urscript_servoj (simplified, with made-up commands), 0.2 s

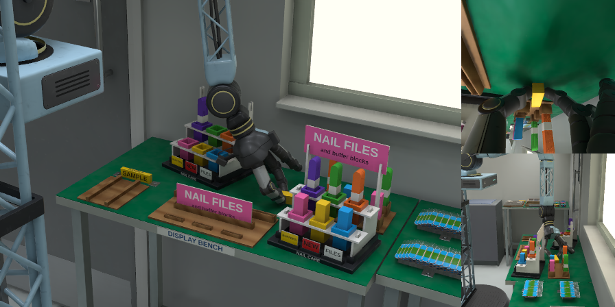R joints 5 69 -8 110 -128 25 103, 648 -248 807, 22 -48 -85, 94 33 6, 19, tips 0 -22 176, 30 117 164, 0 20 178, -30 109 170. Torso joints 716. Camera -756 -957 1605, 78 48 -41, 53 -85 2
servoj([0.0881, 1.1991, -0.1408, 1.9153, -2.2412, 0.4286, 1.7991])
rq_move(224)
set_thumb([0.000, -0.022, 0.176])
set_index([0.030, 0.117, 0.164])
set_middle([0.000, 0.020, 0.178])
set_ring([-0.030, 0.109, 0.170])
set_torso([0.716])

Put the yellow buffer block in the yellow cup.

servoj([0.0844, 1.1697, -0.1455, 1.9354, -2.2311, 0.4207, 1.7857])
rq_move(248)
set_thumb([0.000, -0.014, 0.173])
set_index([0.030, 0.109, 0.170])
set_middle([0.000, 0.008, 0.173])
set_ring([-0.030, 0.109, 0.169])
